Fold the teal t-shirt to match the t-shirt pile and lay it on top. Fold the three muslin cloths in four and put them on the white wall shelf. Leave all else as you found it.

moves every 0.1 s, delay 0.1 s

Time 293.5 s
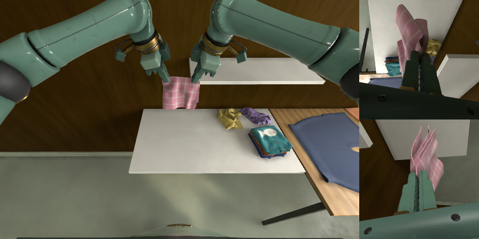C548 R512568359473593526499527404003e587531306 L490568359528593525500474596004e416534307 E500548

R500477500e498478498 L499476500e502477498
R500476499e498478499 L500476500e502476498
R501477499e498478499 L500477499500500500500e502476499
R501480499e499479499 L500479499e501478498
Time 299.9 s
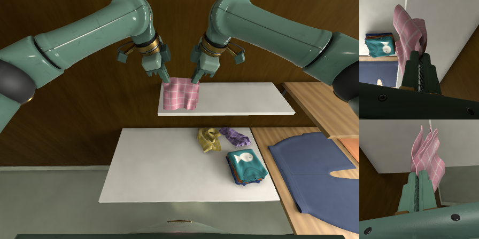C548 R512570362473593525499526403003e586534307 L490570362528593525501474597004e417537308 E500548

hold
hold
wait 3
R500500507502500500500 L500500507502500500500
R501500516505500500500 L501500516505500500500
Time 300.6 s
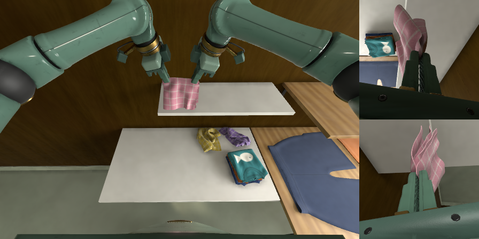C548 R512570362473593525499526403003e585534307 L490570362528593525501474596004e417537308 E500548

R501500526508500500500 L501500526508499500500
R502499533510500500500 L501499533510499500500
R502499536512500500500 L501500536511500500500
R501500536512500500500 L501500535512500500500
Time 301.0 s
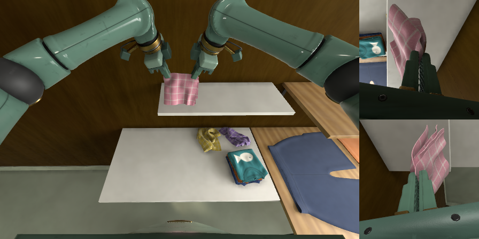C548 R513570373473590535500536407003e582537308 L490570373528589535500464593004e422539309 E500548

R501500535512500500500 L500500534512499500500
R501500534512500500500 L500500534512499500500
R501501535512500500500 L500501536511500500500
R500502537511500500500 L499502537511500500500
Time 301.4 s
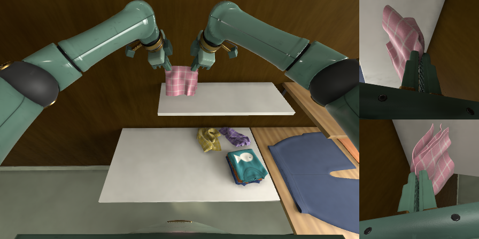C548 R513571388472583548500550414003e576540309 L491571388528583548500450586004e428541310 E500548

R501503537510500500500 L499503536510500500500
R501504534510501500500 L499505534510500500500
R501505527511501500500 L500506527511499500500
R501506518510500499500 L500507518510499500500
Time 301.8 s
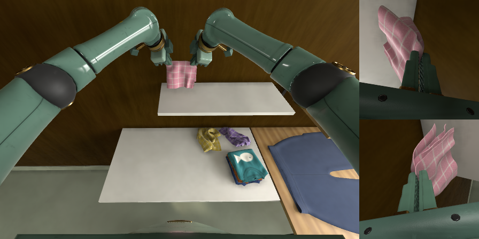C548 R513573402472576559500561421003e569542310 L491573402528576558501439579004e436543311 E500548

R500509508507500500500 L499509508507500500500
R500512502 L499512502503500500500
R500515498 L499515499
R500517497 L500517497
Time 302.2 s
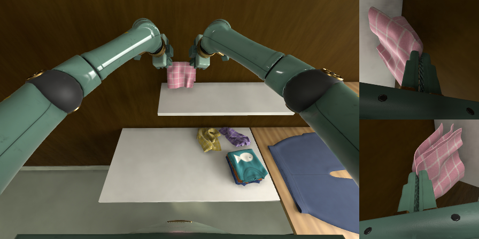C548 R513577406472571565499567426003e569546310 L491577406528571564500433574004e436547310 E500548

R500518496 L500517496
R501516495 L500516495
R501515492 L500515492
R500514489e510504499 L500514489
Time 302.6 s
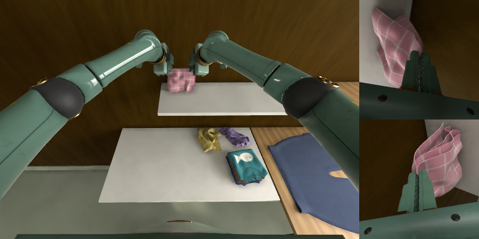C548 R513584404473571565499567426003e571550309 L491584404528571564500433574004e433551310 E500548

R500514487e512504498 L499515487
R500514485e513507497 L500514485
R500514484 L500514485e486507496
R500513484 L500513484
